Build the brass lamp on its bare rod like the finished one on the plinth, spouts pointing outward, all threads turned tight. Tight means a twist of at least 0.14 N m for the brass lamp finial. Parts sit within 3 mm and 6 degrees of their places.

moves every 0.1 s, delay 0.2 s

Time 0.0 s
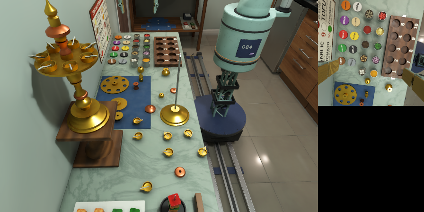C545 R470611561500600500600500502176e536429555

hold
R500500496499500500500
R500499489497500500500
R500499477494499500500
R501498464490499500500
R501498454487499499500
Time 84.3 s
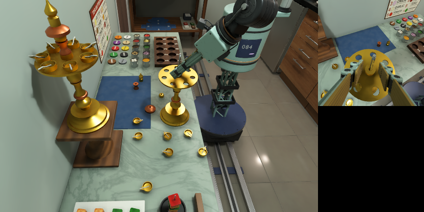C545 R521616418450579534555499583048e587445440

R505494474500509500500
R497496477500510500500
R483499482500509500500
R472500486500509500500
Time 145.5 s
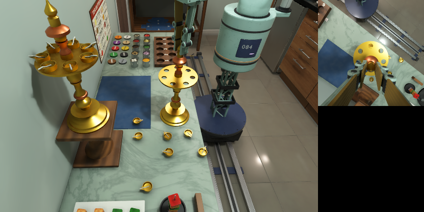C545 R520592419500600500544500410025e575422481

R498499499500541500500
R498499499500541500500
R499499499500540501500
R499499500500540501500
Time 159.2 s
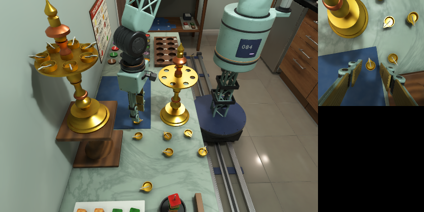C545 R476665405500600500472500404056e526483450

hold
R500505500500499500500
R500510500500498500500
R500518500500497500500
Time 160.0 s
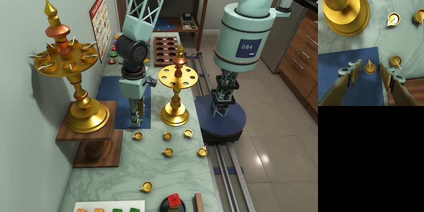C545 R476674405500600500476500403056e524490447

R500503500500500500460
R500501500500500500460
R500500500499500500465
hold
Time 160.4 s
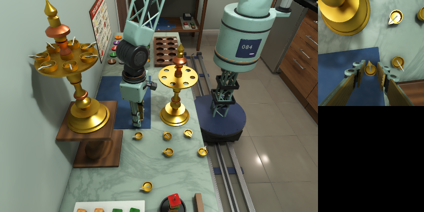C545 R476676405500600500476500403035e523491447

R500500500500500500500
hold
hold
hold
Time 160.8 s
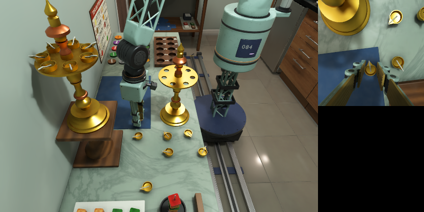C545 R476676405500600500476500403034e523491447

R501493500
R502483498
R505470494500501500500
R509462489500502499500
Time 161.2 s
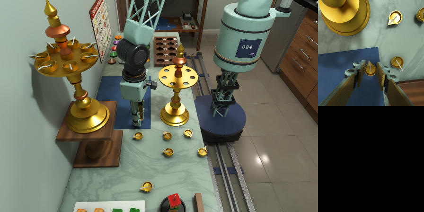C545 R477672404500600500476499403034e525488448

R514456484501502499500
R519455482501503498500
R522456481501503499500
R523457482500503499500
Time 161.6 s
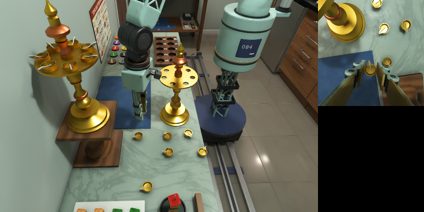C545 R483654398500600500473500404034e534475448

R525457483500503499500
R526457484500503499500
R528457487501504499500
R530458489501504499500
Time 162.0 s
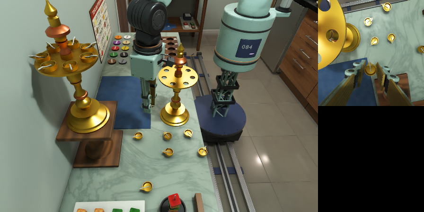C545 R492638391499600499469499405034e543465449

R532460494501503499500
R534462499500503499500
R536467505500503499500
R538473510501503498500
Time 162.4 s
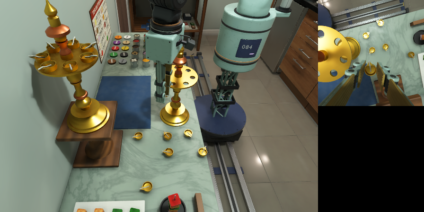C545 R505619387498600500464499407034e556452451

R539483517501504498500
R540492524501504498500
R537500533501503499500
R532504539502503499500
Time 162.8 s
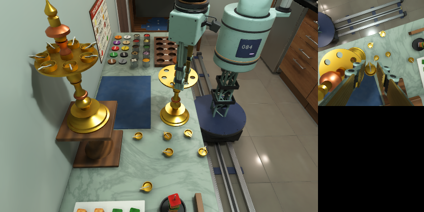C545 R524609394498600499458498409034e571436459

R525506540501503498500
R517507537
R509509527502501498500
R504510515
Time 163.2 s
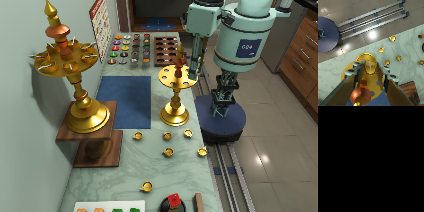C545 R536611411498600498454498411034e576429467

R501507506502501499500
hold
hold
hold
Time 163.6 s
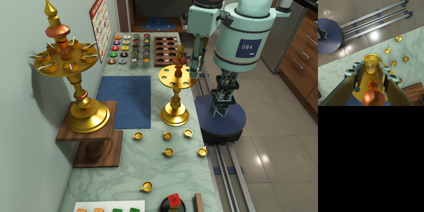C545 R537614415500600500453500412034e575430467

R499503500
R499505500500499500500
R499506500
R500506501
R500506500
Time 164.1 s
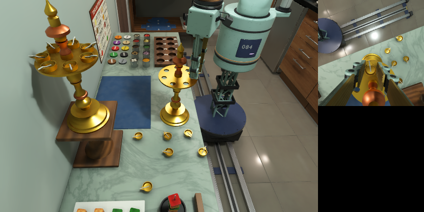C545 R537615415500600500454500411034e574431465

R500505500
R500503500
hold
hold
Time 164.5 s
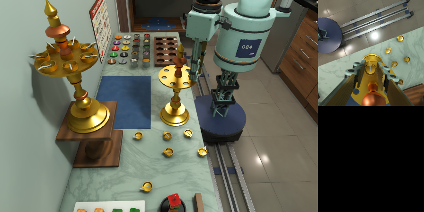C545 R537618415500600500454500411034e573432464

R500501500500500500510
R500501500500500500508
hold
hold
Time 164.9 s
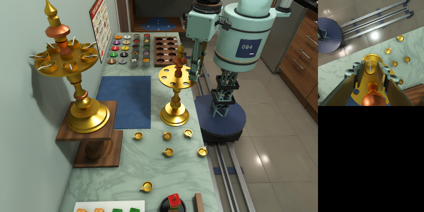C545 R537618415500600500454500411040e573432464

R502496499
R506490498500501500500
R511486497500502501500
R516487497500505501500
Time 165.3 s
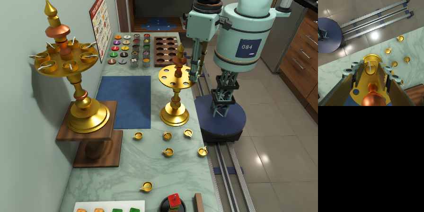C545 R538616414500600500454500411043e575431465

R517494495501507501500
R516504491501508501500
R512516484501509501513
R507528476501510501500
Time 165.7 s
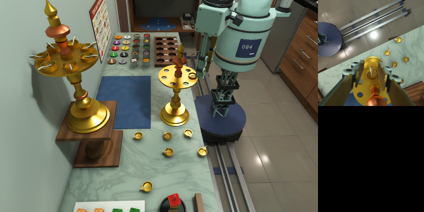C545 R545613412498600501445499416043e581429464

R500538471502512501500
R494543471502513502500
R489545474501514502500
R488546476500514502500
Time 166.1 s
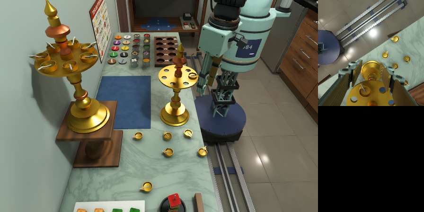C545 R545629401496600506431501427056e578442448

R486546476500514503500
R486546477501513503500
R486544479501513503500
R487542481501512503500
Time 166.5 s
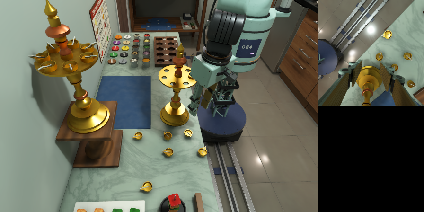C545 R540646391495599510419502442056e573456436

R491534486500509503500
R494525492
R497514498498501502500
hold
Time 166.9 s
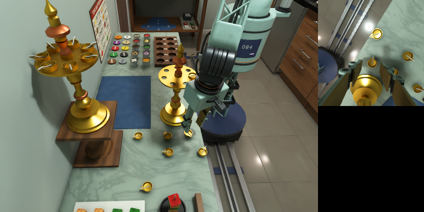C545 R535664384495599514410501456056e567477422

R499501500
R500499500499500500500
hold
hold
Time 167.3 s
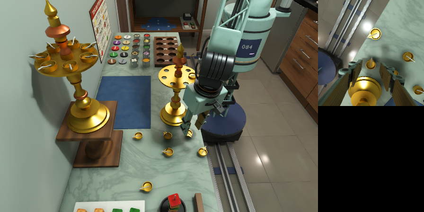C545 R535665384494599513410500456056e567477422

R499505500
R499511501
R499518501
R499522502500501500500
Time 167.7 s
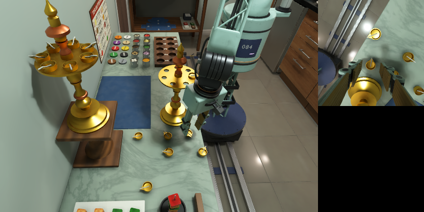C545 R535668384494599513410500456056e566479421

R499520502
R499513502500500500460
R500506501500500500460
R500504500499500501460
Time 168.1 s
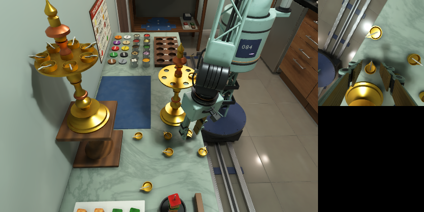C545 R535675385494599513410501456056e564485419

R500502500499500501460
R500500501500500500460
R500500500
hold
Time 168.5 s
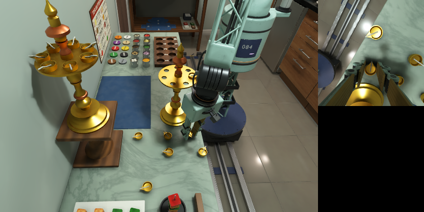C545 R535677385494599513410500456035e564486418

hold
hold
R500491500
R500481500
R500466501
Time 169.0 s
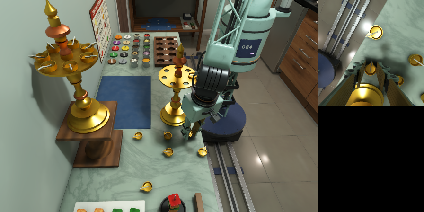C545 R535676385494599513410500457034e564485419

R500456501
R501448502
R501446502501499499500
R501445502
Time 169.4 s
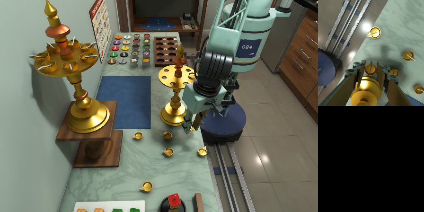C545 R535660385493599512410499456034e568470426

R500444502
R500445502
R500446502501500499500
R500449504
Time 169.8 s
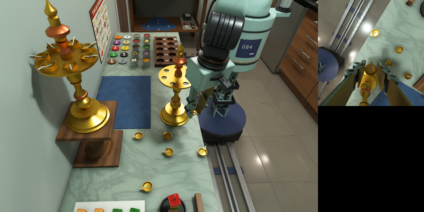C545 R535636386493599511410499455034e574454438

R498455507
R494467513501500500500
R490479520
R487491527
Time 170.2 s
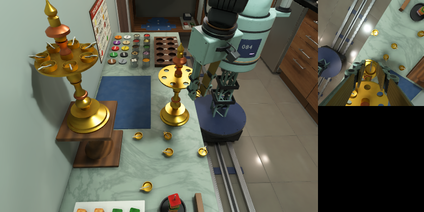C545 R535615389494599511411499455034e578441449

R485499531502500500500
R488506524
R493508514
R497506505
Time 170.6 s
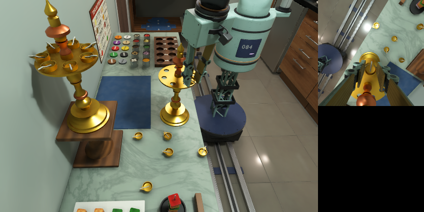C545 R530612399494599511411500455034e576438454

hold
hold
hold
hold
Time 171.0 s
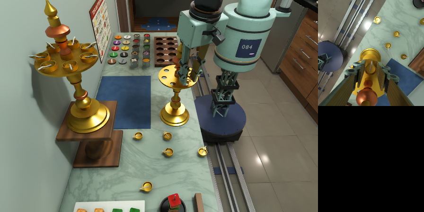C545 R528614403494599513411500455034e574439455

R500503501
R500505501
R500506500
R501506500
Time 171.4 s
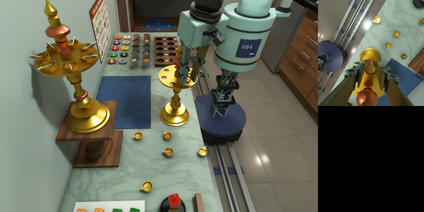C545 R528615403494599513411500455034e574439454

R501506500
R500506500
hold
hold
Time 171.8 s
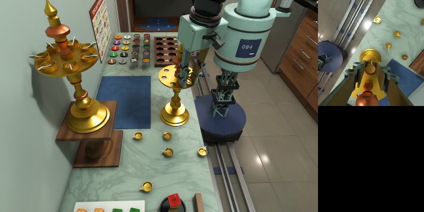C545 R528618403494599513411500455034e573441453

R500501500
hold
R500501500500500500510
R500501500500500500508
hold
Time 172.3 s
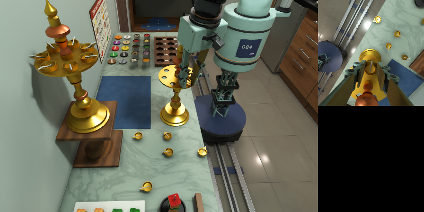C545 R528618403493599513411500455034e573441453

hold
R500498500
R502493496500499500500
R504488491500497500500
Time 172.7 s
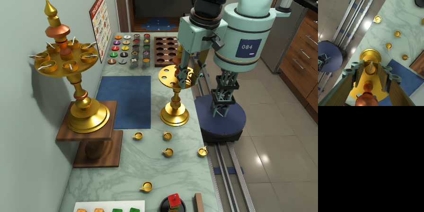C545 R528618403493599513411500455043e573441453

R507486483500494500500
R508488477499490499513
R504495471498486499500
R499503469498484499500
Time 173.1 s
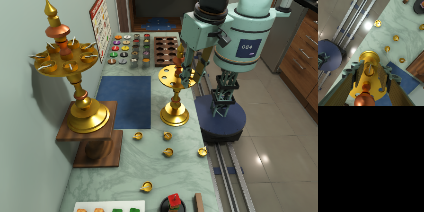C545 R531612396493599511415500447044e577439452

R491513467498483498500
R484519467498482498500
R479524467498482499500
R477526467497482499500
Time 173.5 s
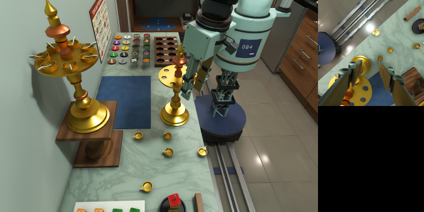C545 R527617382493599508432501427056e574447445

R477526468497482499500
R476525469497482499500
R478525469497481499500
R478526469497481500500
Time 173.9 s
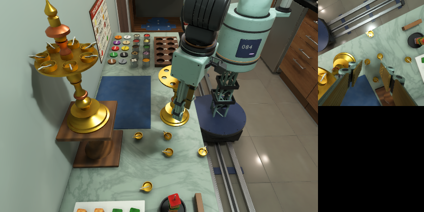C545 R518627368494600506454502411056e566461435

R477526469497482500500
R477526468497482500500
R476526468497482499500
R476527468497482499500
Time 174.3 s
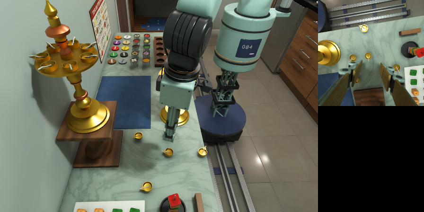C545 R508638354496600503481502402056e559476427

R476527469498482500500
R476527469498481500500
R477527469497481500500
R477527470497482499500
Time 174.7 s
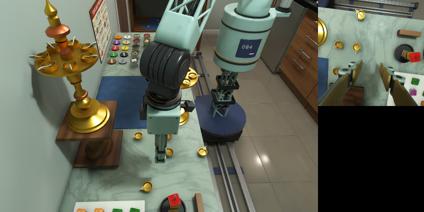C545 R499648342498600502505502400056e553491422

R479526471498484499500
R480526474498485500500
R486523482498490501500
R493517490497495501500
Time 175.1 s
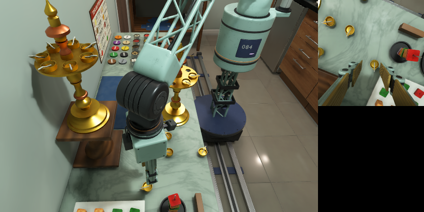C545 R489661329501600502534502406056e546521414

R497509496
hold
R499500500499500501500
hold
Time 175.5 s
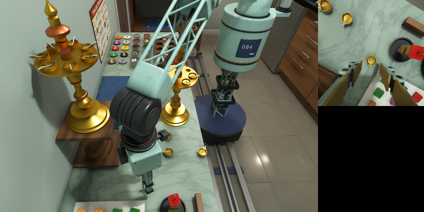C545 R487665326500600500538500408056e545526413

hold
R500505500
R500511500500499500500
R500519500
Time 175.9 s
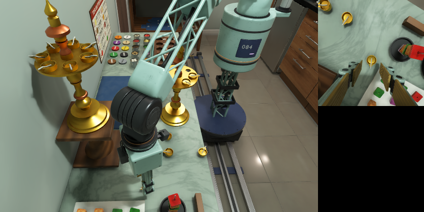C545 R487666326500600500538500408056e545526413

R500522500500499500500
R500520499
R500513499499500500460
R500507500499500500460
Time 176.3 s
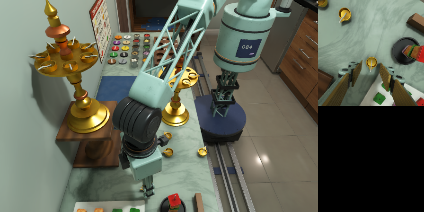C545 R487674326500600500540500408056e544533412

R500504501500500501460
R500501500500500501460
R500500500500500500461
hold
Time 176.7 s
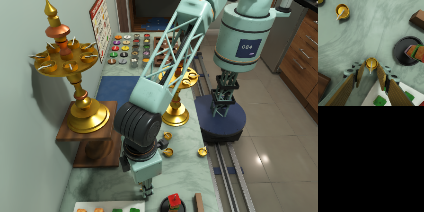C545 R487677326500600500540500408035e544534412

R500500500
hold
hold
hold
R500492501500499500500
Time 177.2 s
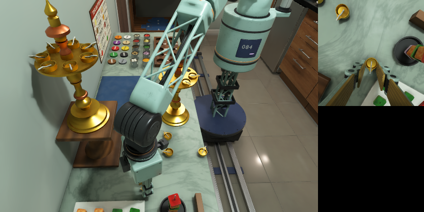C545 R487677326500600500540500408034e544534412

R501483503
R504471511500497500500
R507466521500494500500
R510462531501491499500
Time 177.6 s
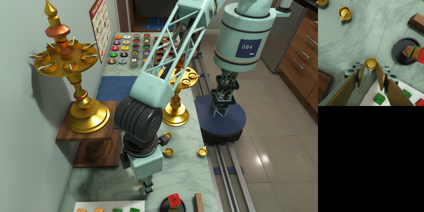C545 R488670328499600499542500409034e545525413

R511462537502490499500
R512463539502489499500
R512462539502489498500
R512463539503489498500
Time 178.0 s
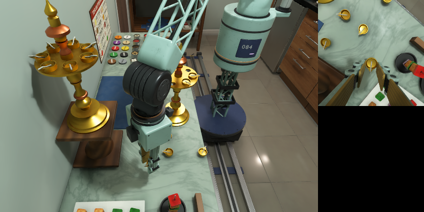C545 R493654343498600497555499416034e548497422

R512464539504489498500
R513464540503489499500
R512464540503489499500
R512464540503489498500
